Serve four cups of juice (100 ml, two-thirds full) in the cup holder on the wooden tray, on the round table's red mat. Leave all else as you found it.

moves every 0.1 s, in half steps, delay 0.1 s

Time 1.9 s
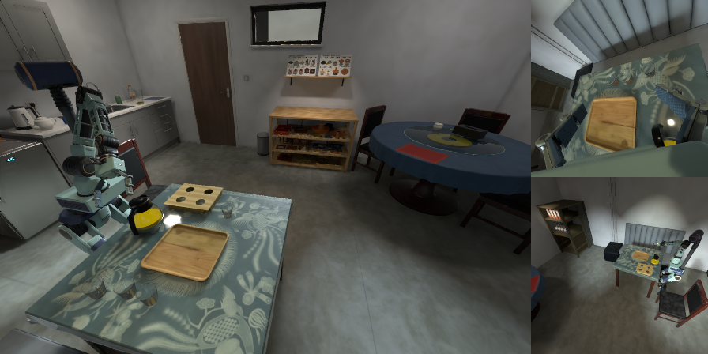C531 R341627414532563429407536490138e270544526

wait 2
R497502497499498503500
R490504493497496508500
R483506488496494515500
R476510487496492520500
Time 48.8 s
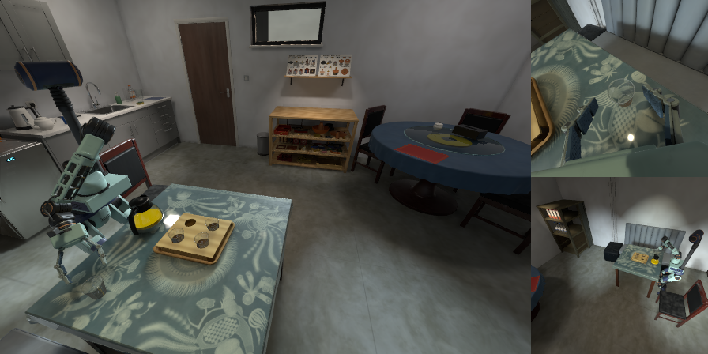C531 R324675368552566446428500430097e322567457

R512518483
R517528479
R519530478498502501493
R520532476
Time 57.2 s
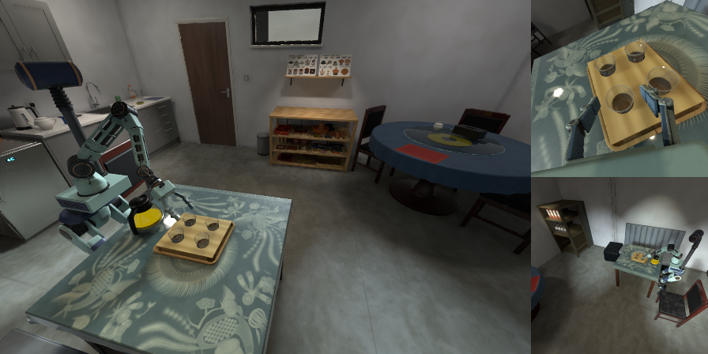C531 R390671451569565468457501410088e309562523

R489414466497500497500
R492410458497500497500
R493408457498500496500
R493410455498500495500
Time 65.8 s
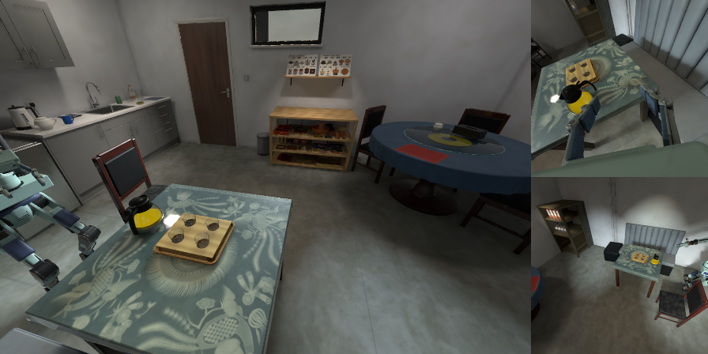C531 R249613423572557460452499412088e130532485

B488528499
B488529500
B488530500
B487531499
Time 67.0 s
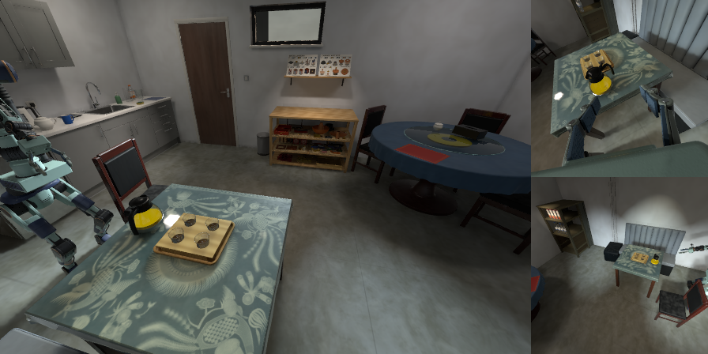C531 R243613467571557460452499412088e125532530

B485536499
B484537499
B484538499
B484538499
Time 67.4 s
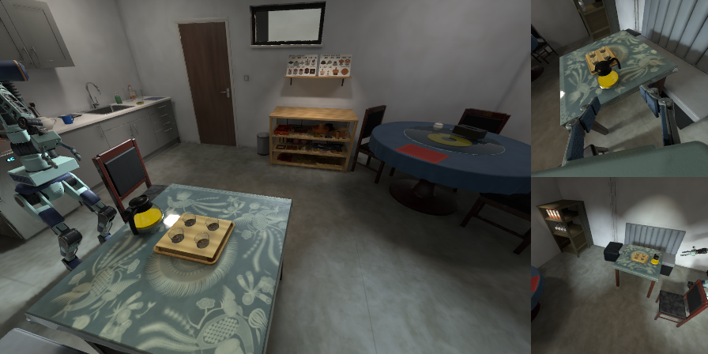C531 R241613484571557460452499413088e123532547

B484539499
B484539499
B484539499
B484540499
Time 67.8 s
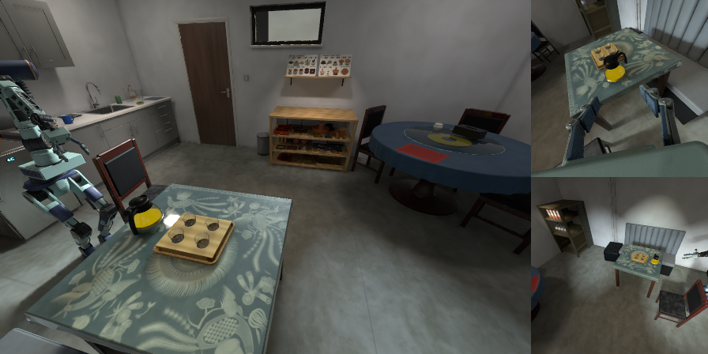C531 R239613502571557459451499413088e121532565

B484540499
B483540499
B483541499
B483541499
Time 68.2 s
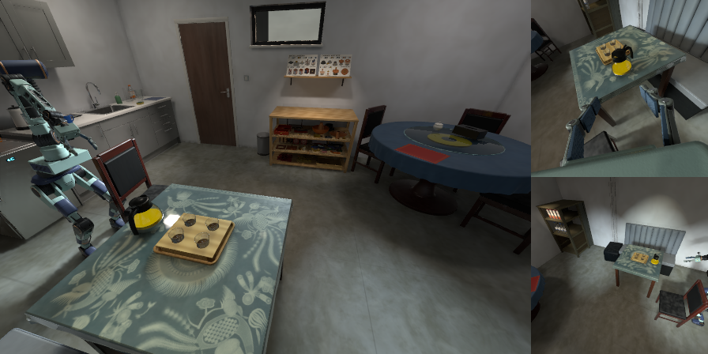C531 R237613523571557459451499413088e119532589

B483541499
B483541499
B483541499
B483541499
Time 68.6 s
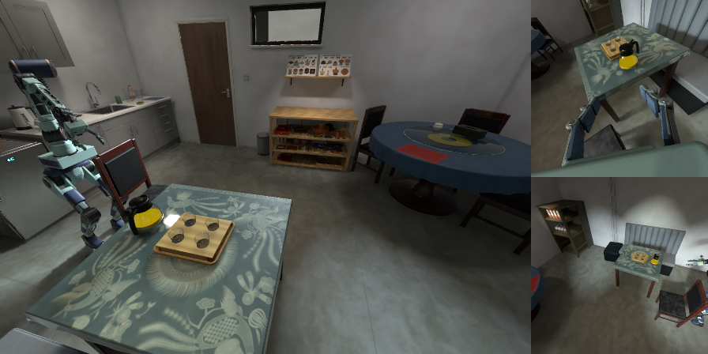C531 R235613540571557459451499413088e117532603

B483541499
B483541499
B483541499
B483542499
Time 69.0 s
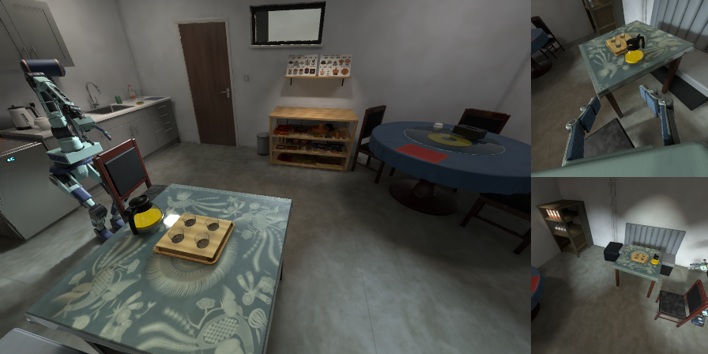C531 R233613559571557459450499413088e116532623

B483541500
B483542499
B483541499
B483541499
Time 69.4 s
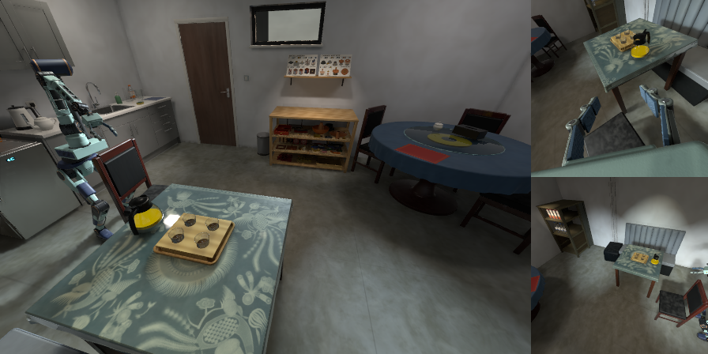C531 R231613578571557459450499413088e114532642

B483540499
B483540499
B483540499
B484540499
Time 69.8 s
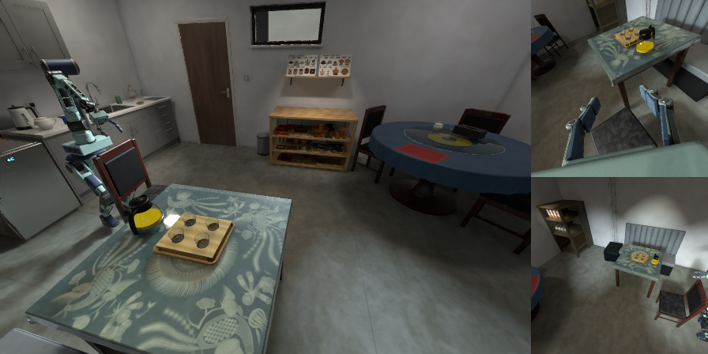C531 R229613597571557458450499413088e112532661

B484540499
B484539499
B484539499
B484538499
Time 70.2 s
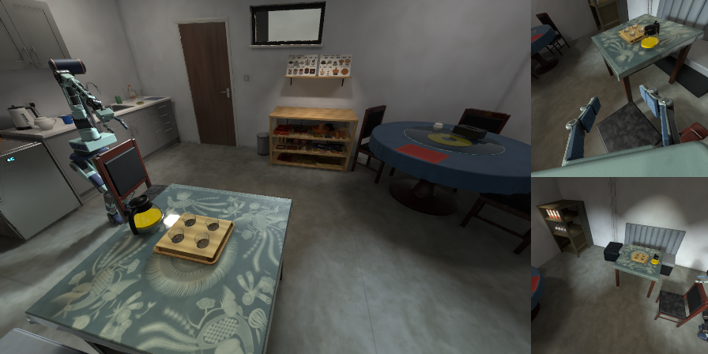C531 R227613615571557458450499414088e110532680

B484538500
B484537500
B485537499
B485536499
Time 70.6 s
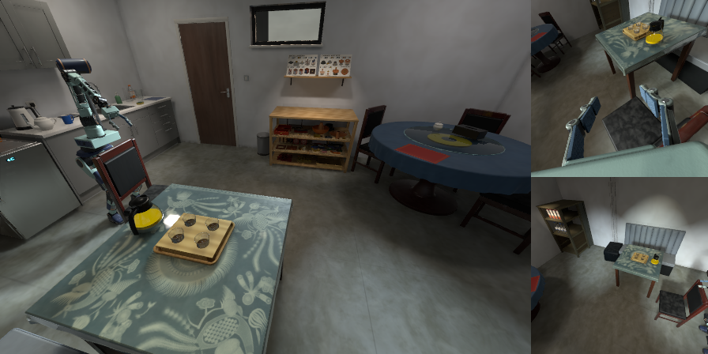C531 R225613633570557458450499414088e109532698

B486535499
B486535499
B486534499
B486533499
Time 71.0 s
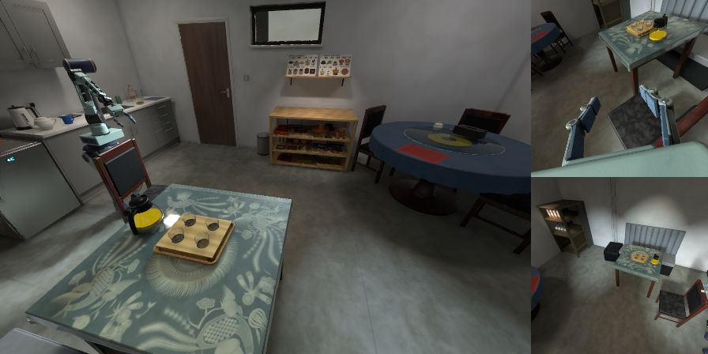C531 R224613649570557458449499414088e107532715

B486533499
B487532500
B487531500
B487530499
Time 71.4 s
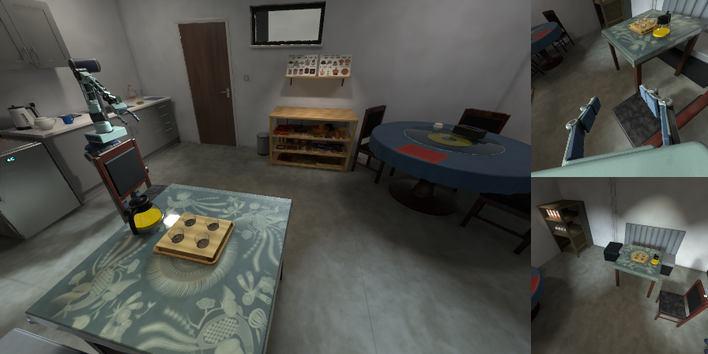C531 R222613664570557458449499414088e106532731

B488530499
B488529499
B488529499
B489527499
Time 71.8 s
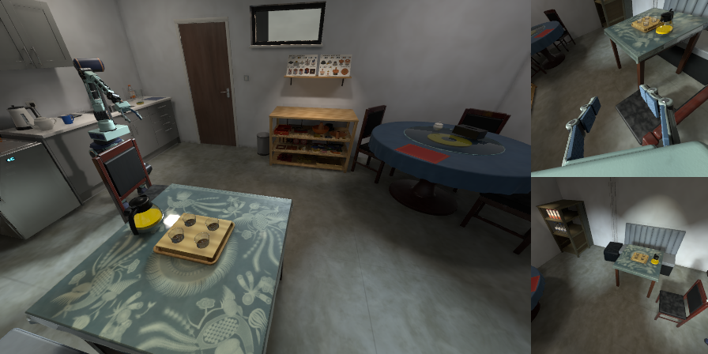C531 R221613678570557458449499414088e105532745

B489526500
B489525500
B490525500
B491524499
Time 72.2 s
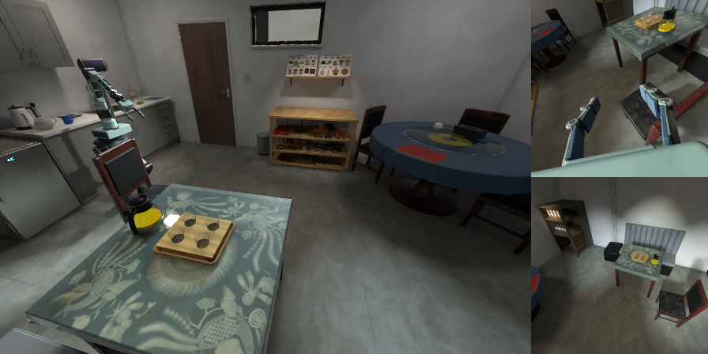C531 R220613690570557457449499414088e104532757

B491523499
B491521499
B491520500
B492519500
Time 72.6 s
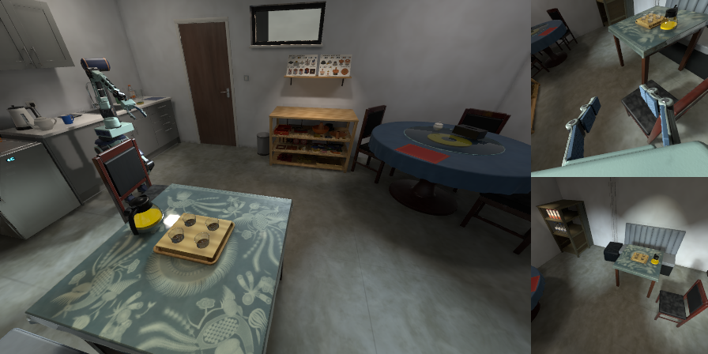C531 R219613700570557457449499414088e103532768

B492519500
B493518499
B493517499
B494515500
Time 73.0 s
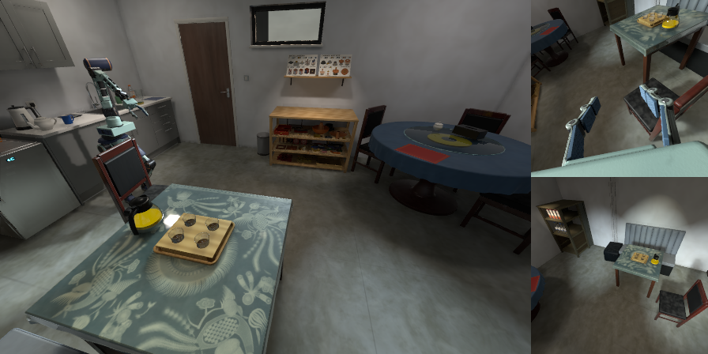C531 R218613709570557457449499414088e102532777

B494514500
B494513500
B495512500
B496511500
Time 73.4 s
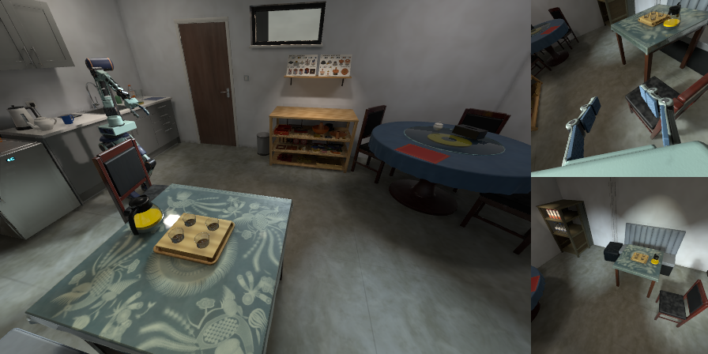C531 R218613715570557457449499414088e102532784

B496510499
B496509499
B497507500
B498506500
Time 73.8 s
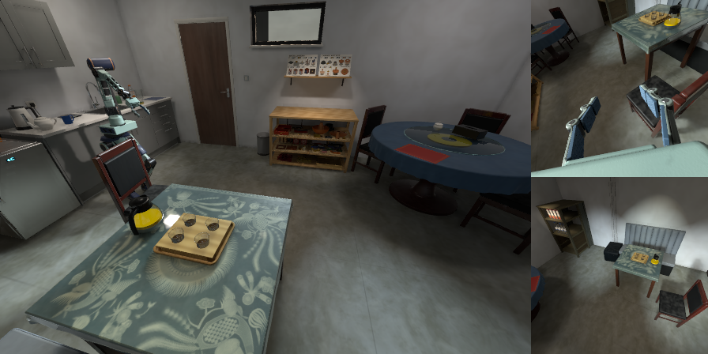C531 R217613720570557457448499414088e101532789

B498505500
B498504500
B498503500
hold
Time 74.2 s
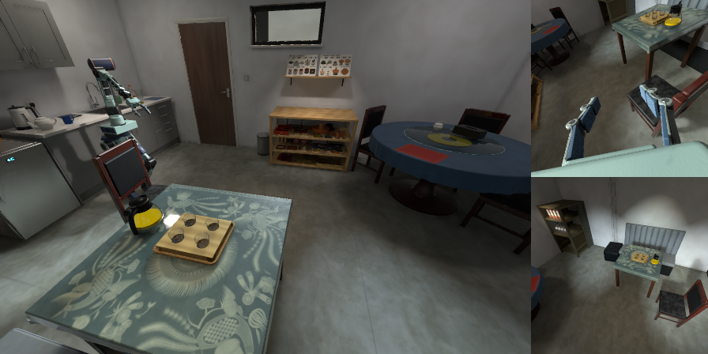C531 R217613722570557457448499414088e101532791

B501501500
B503501500
B507502500
B512503500
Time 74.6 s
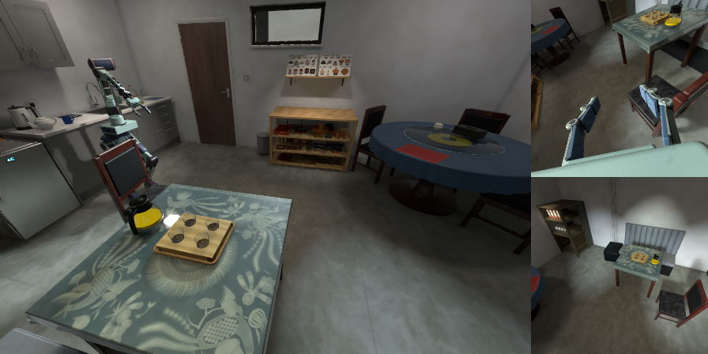C531 R218613722570557457448499414088e102532792

B517505499
B521507499
B525508499
B529509499
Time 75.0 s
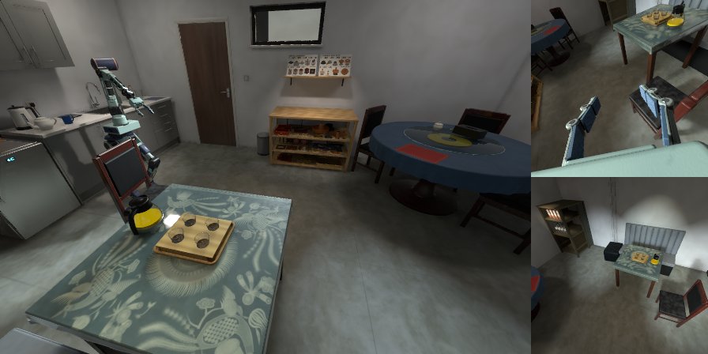C531 R226613722570557457448499414088e109532791

B534510499
B538511499
B541512498
B545514498
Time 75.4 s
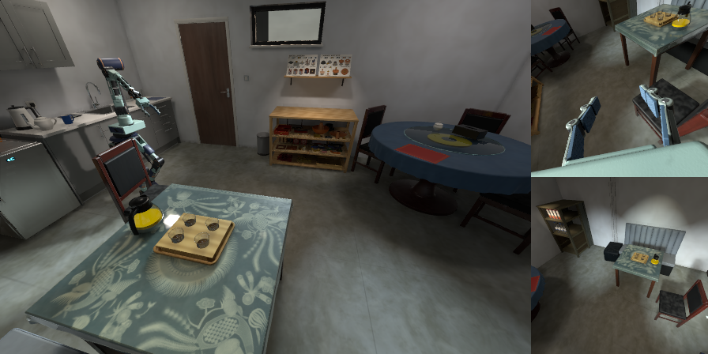C531 R242613721570557457448499415088e124532791

B549515498
B552516499
B555516498
B558517498
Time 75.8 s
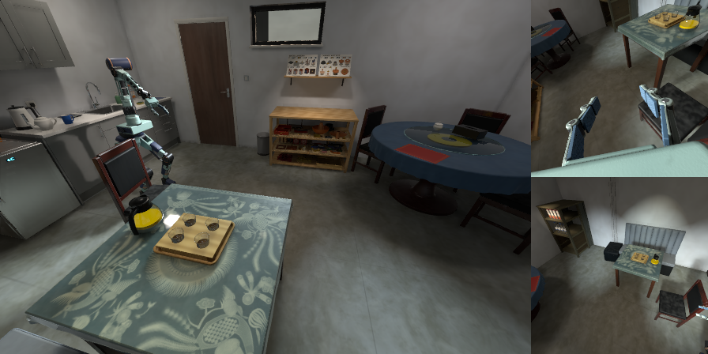C531 R264613719569557456447499415088e146532790

B560518498
B563519498
B565519498
B567520497
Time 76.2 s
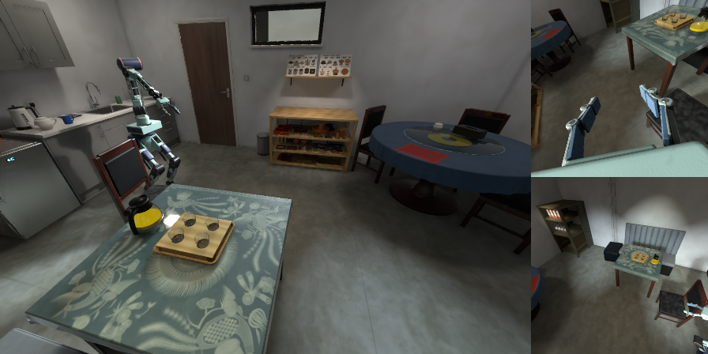C531 R292613717569557456447499415088e173532789

B568521497
B569521498
B570521498
B571521497
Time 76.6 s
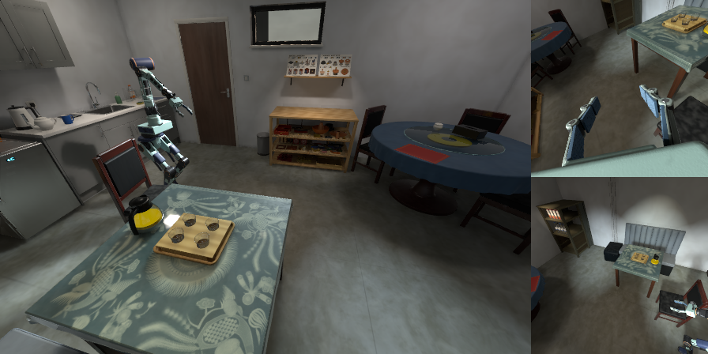C531 R323613715569557455446499416088e204532787

B572521497
B572521498
B571522498
B571522497
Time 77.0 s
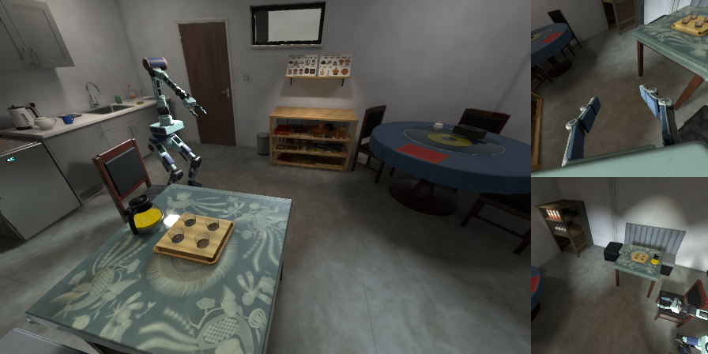C531 R355613712568557455446499416088e237532785

B570521497
B569520498
B567520498
B566520498
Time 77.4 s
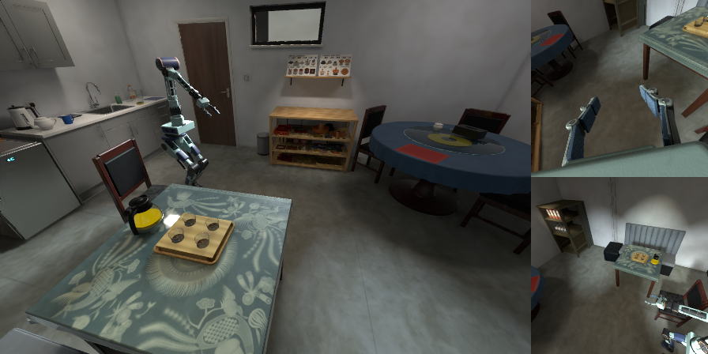C531 R386613709568557454445499417088e269532783

B565519497
B563519497
B560518498
B557517498
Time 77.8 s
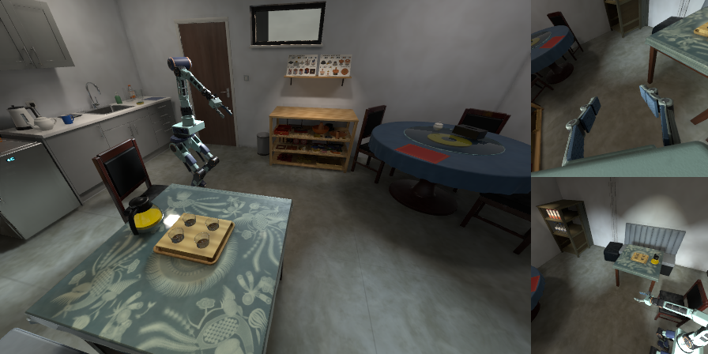C531 R415613705568557454444499417088e299532781

B554516498
B550515498
B547515499
B543513499
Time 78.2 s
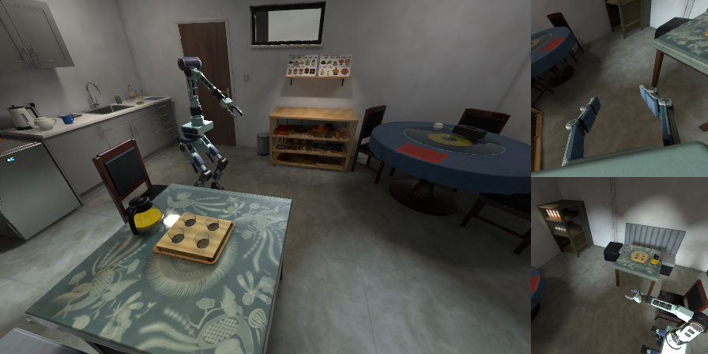C531 R438613703567557453444499417088e324532779

B540512499
B537511498
B533510499
B528508499
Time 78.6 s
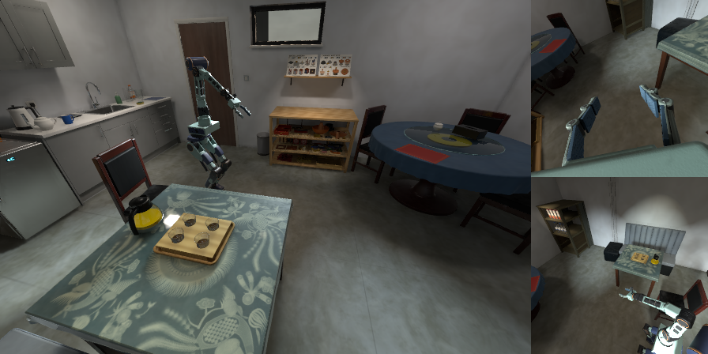C531 R456613701567557453443499418088e342532777

B524507499
B520506499
B515505500
B510503500
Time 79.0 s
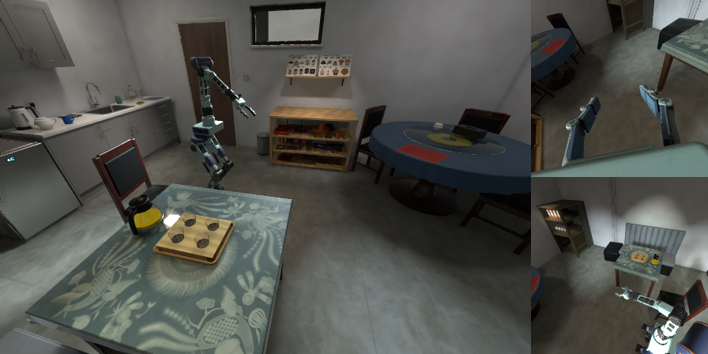C531 R466613700567557453443499418088e353532776

B506502500
hold
hold
hold
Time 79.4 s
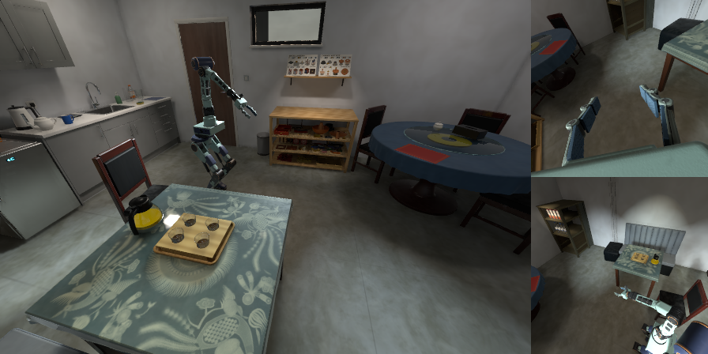C531 R468613700567557453443499418088e357532776

hold
hold
hold
B504500496
B509500491
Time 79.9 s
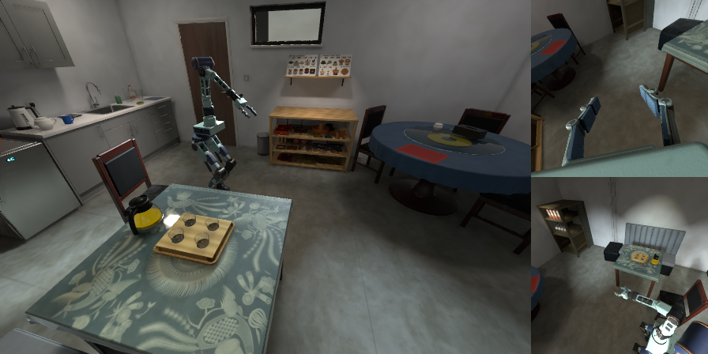C531 R468613700567557453443499418088e356532776

B515500486
B520501482
B526501477
B531501473
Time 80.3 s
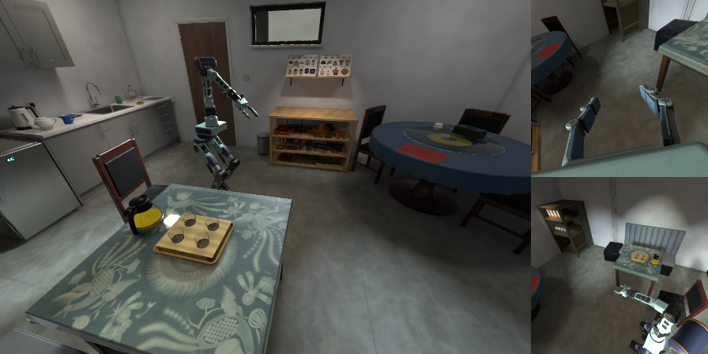C531 R471613690564557449439499421088e364532772

B536500468
B540500464
B543500460
B548500456
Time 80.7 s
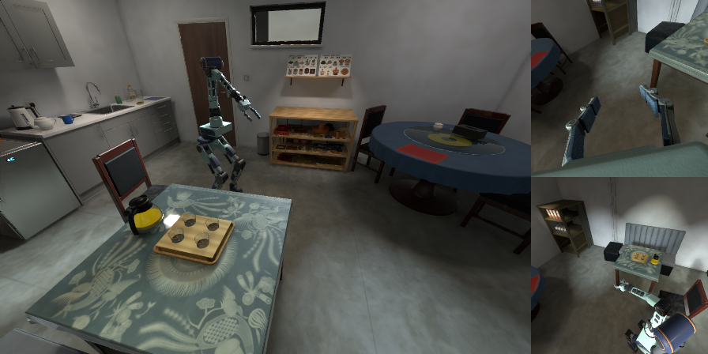C531 R476613673559557444432499427088e375532766

B553499452
B556499449
B559499446
B562499443
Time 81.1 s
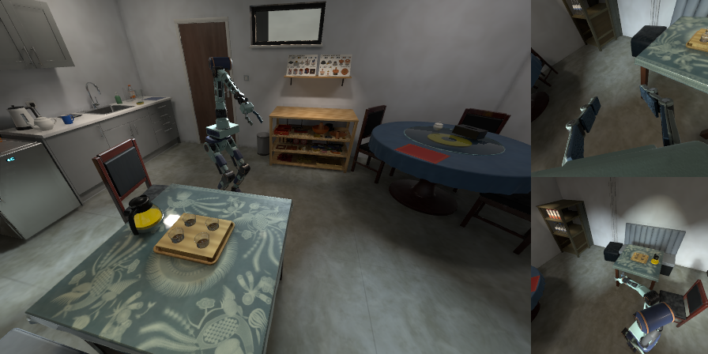C531 R480613640549557434420499440088e398532747

B565499440
B567499439
B569499437
B571498435
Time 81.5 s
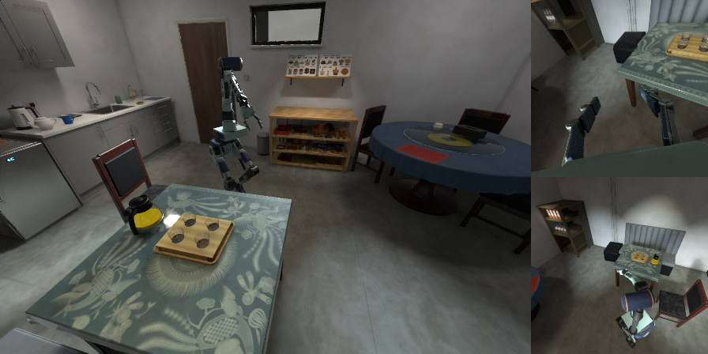C531 R479613609538557427412499453088e413532732

B572498434
B574498432
B575498432
B575498432
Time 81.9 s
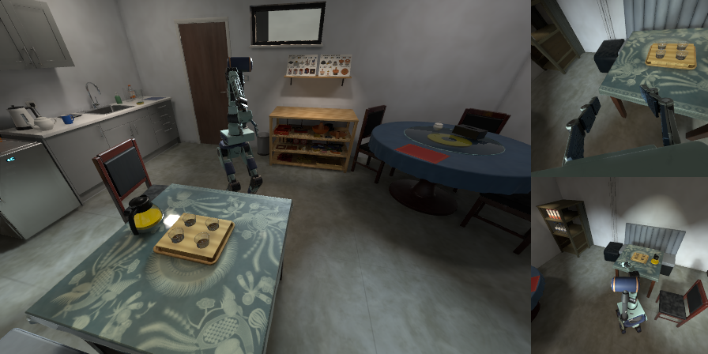C531 R470613572522557421404499472088e430532705

B573498433
B573498433
B571499435
B570499435
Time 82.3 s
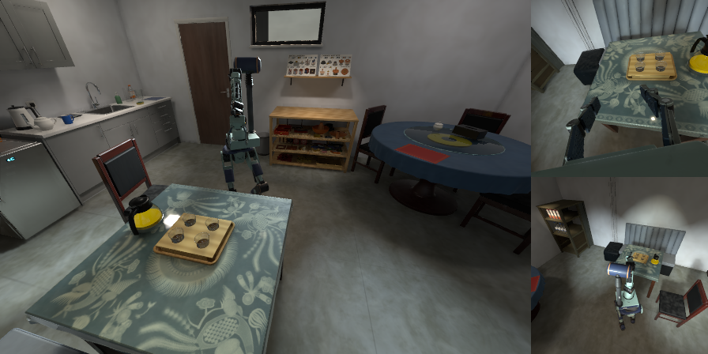C531 R454613536506557418400499492088e442532675

B568499437
B566499440
B564499442
B560499445
